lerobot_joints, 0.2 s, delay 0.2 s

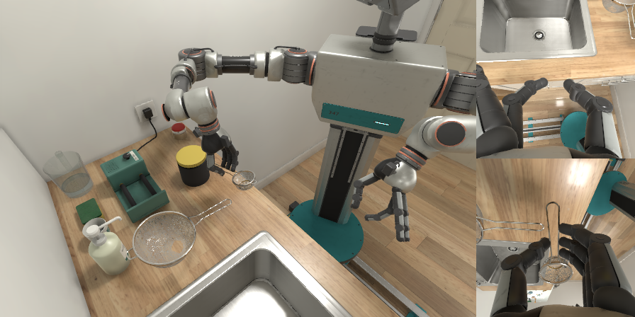R joints 97 70 -93 103 -76 86 44, 488 -341 159, 1 23 -97, -98 20 4, 12, tips 0 -17 145, 23 13 146, 0 12 146, -23 11 146. L joints 113 41 -103 125 -111 57 -28, 507 73 199, 56 -37 -74, -55 -84 0, 24, tips 0 22 145, 23 -102 129, 0 -20 147, -23 -103 129. Torso joints 726. Base. Camera 996 -1 769, -63 -36 -68, -45 89 -5
{"right_j1.pos": 97.0, "right_j2.pos": 69.9, "right_j3.pos": -92.6, "right_j4.pos": 102.6, "right_j5.pos": -75.8, "right_j6.pos": 85.6, "right_j7.pos": 44.2, "right_grip.pos": 9, "right_thumb_x.pos": 0.0, "right_thumb_y.pos": -17.1, "right_thumb_z.pos": 144.5, "right_index_x.pos": 23.0, "right_index_y.pos": 13.5, "right_index_z.pos": 145.7, "right_middle_x.pos": 0.0, "right_middle_y.pos": 12.3, "right_middle_z.pos": 145.6, "right_ring_x.pos": -23.0, "right_ring_y.pos": 11.1, "right_ring_z.pos": 145.9, "left_j1.pos": 113.4, "left_j2.pos": 40.8, "left_j3.pos": -103.2, "left_j4.pos": 125.4, "left_j5.pos": -110.7, "left_j6.pos": 56.8, "left_j7.pos": -28.1, "left_grip.pos": 19, "left_thumb_x.pos": 0.0, "left_thumb_y.pos": 21.7, "left_thumb_z.pos": 145.2, "left_index_x.pos": 23.0, "left_index_y.pos": -102.4, "left_index_z.pos": 129.4, "left_middle_x.pos": 0.0, "left_middle_y.pos": -20.2, "left_middle_z.pos": 146.8, "left_ring_x.pos": -23.0, "left_ring_y.pos": -103.0, "left_ring_z.pos": 128.8, "t1.pos": 726.4, "forward.pos": 0.0, "left.pos": 0.0, "turn_left.pos": 0.0}

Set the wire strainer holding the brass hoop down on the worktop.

{"right_j1.pos": 95.0, "right_j2.pos": 75.1, "right_j3.pos": -93.2, "right_j4.pos": 114.7, "right_j5.pos": -80.6, "right_j6.pos": 78.4, "right_j7.pos": 66.6, "right_grip.pos": 0, "right_thumb_x.pos": 0.0, "right_thumb_y.pos": 13.0, "right_thumb_z.pos": 128.3, "right_index_x.pos": 23.0, "right_index_y.pos": -1.6, "right_index_z.pos": 139.7, "right_middle_x.pos": 0.0, "right_middle_y.pos": -4.2, "right_middle_z.pos": 138.2, "right_ring_x.pos": -23.0, "right_ring_y.pos": -6.3, "right_ring_z.pos": 137.5, "left_j1.pos": 113.4, "left_j2.pos": 40.6, "left_j3.pos": -103.2, "left_j4.pos": 125.3, "left_j5.pos": -110.7, "left_j6.pos": 57.0, "left_j7.pos": -28.0, "left_grip.pos": 19, "left_thumb_x.pos": 0.0, "left_thumb_y.pos": 21.5, "left_thumb_z.pos": 145.1, "left_index_x.pos": 23.0, "left_index_y.pos": -102.8, "left_index_z.pos": 129.4, "left_middle_x.pos": 0.0, "left_middle_y.pos": -20.3, "left_middle_z.pos": 146.7, "left_ring_x.pos": -23.0, "left_ring_y.pos": -102.9, "left_ring_z.pos": 128.9, "t1.pos": 726.4, "forward.pos": -0.1, "left.pos": -0.1, "turn_left.pos": 0.0}
